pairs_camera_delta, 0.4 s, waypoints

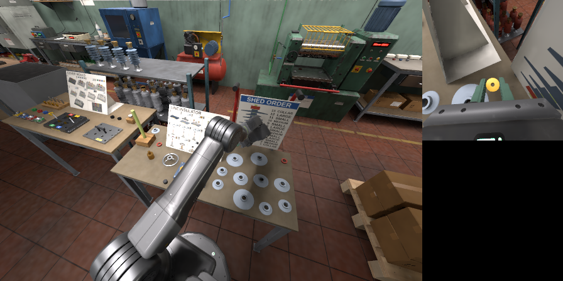R 174 22 955, -45 30 84, 64 -55 54, 29. Base. Head -62 45. Camera 763, 0 -71 -71

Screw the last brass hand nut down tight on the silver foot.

position x=-59 y=+16 z=-90 rotation rx=-0.2 ry=-18.6 rz=-17.5 grip=-29 | base forward=+0 left=+0 turn_left=+0.0
